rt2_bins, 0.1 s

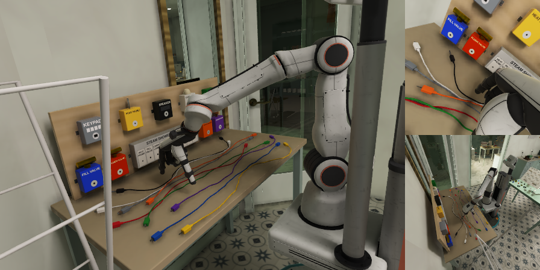R 519 251 65, 0 0 -100, 100 1 0, 99, tips 21 -15 175, 21 149 176, 9 61 106, -14 57 93, -30 56 85. Base. Camera -161 821 485, 65 -70 -30, -75 -65 -10

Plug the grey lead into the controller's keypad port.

0 129 124 136 128 128 124 85 128 131 128 128 122 129 128 128 128 128 128 128 128 128 128 128 128 128
